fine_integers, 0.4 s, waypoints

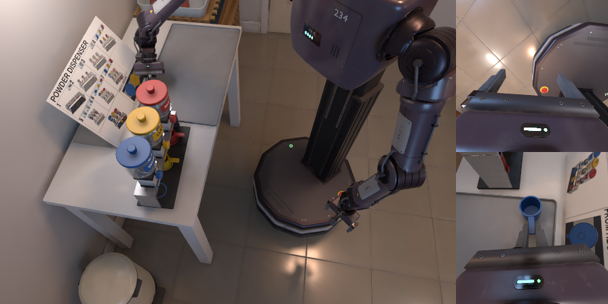R 449 -530 797, 40 52 -75, 80 -61 0, 13. L 116 273 472, 0 0 -100, 0 -100 0, 110. Base. Camera 686 384 1807, -26 -43 -87, -79 61 -6
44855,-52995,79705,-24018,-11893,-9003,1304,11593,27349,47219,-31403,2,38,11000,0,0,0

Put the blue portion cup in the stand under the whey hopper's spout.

42273,-49988,82848,-25086,-10336,-9389,3,11581,27348,47226,-31408,2,20,11000,12,12,0
